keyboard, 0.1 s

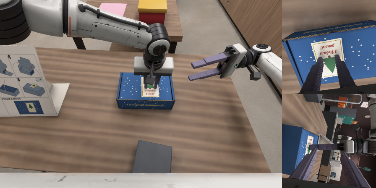R 201 364 359, -97 14 -22, -14 -99 -4, 60. L 42 451 363, 1 98 21, -100 0 4, 30. Base. Head 0 55. Camera 550, 0 82 57, 100 0 0

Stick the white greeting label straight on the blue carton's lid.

L> f4 s10
